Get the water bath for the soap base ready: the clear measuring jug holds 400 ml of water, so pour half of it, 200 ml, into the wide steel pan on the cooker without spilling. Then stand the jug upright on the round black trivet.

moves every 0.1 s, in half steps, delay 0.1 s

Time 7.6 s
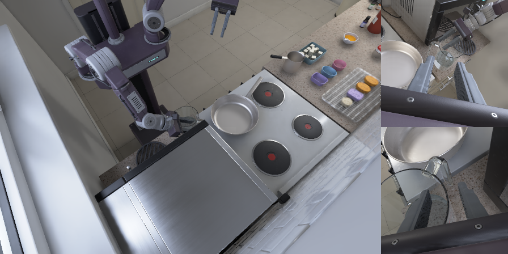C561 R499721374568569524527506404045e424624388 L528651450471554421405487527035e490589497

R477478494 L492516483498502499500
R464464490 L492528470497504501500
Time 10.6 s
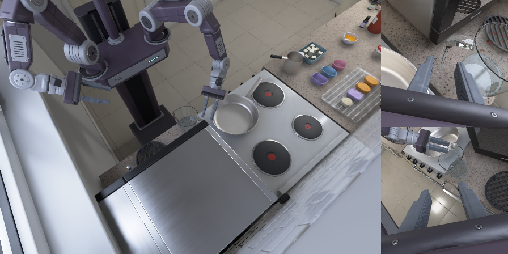C561 R417660381579559514496528404045e375581421 L515721386472562426406496533035e509624454

hold
L499500502
L498504496
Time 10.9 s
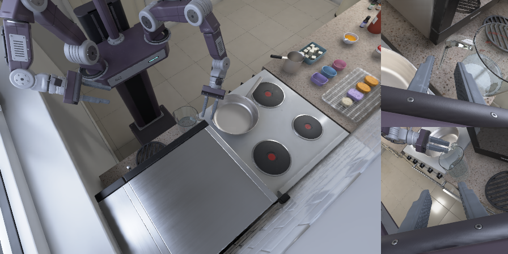C561 R417660381579559514496528404045e375581421 L515721386472562426406496533035e509624454

L495508489
L491516477498502499500
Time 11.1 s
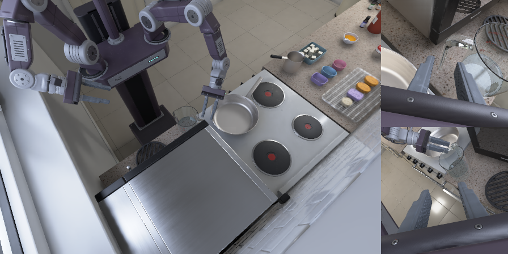C561 R417660381579559514496528404045e375581421 L515722385472562426406496533035e509625453

L485526468
L483530464
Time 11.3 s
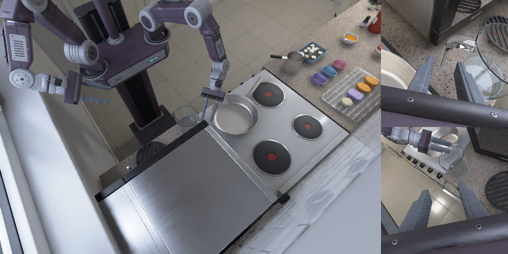C561 R417660381579559514496528404045e375581421 L514723383471561426406496533035e509626452

L485528465
L489522473
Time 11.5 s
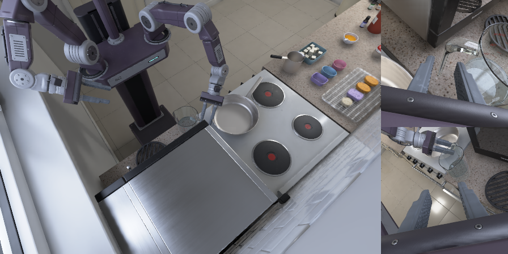C561 R417660381579559514496528404045e375581421 L512728378471561426406496534035e508631448

L492514483
L495506494
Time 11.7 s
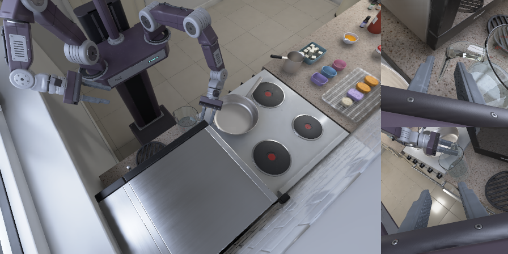C561 R417660381579559514496528404045e375581421 L511730376471561426406496534035e507633447

L497500501
hold
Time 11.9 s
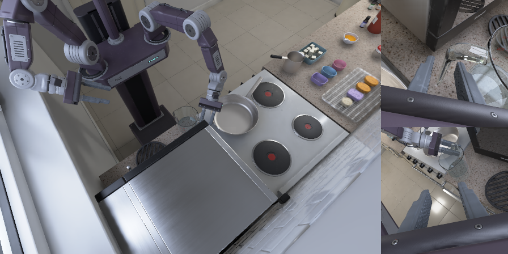C561 R417660381579559514496528404045e375581421 L511731375471561426406496534035e507634446

hold
L499498502500500500465
hold
